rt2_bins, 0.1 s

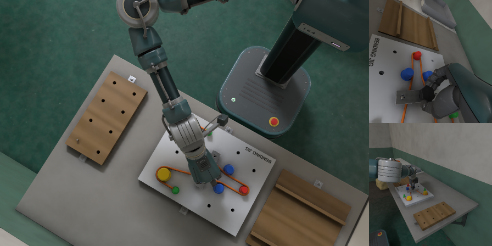R 531 -73 71, 0 0 -100, 51 86 0, 27, tips 16 26 124, 24 68 125, 6 67 125, -10 43 56, -22 42 51. Base. Camera 622 -97 1184, -16 -9 -98, -50 87 0

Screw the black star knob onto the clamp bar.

0 127 128 128 129 129 105 222 128 128 128 128 128 128 128 128 128 128 128 128 128 128 128 128 128 128
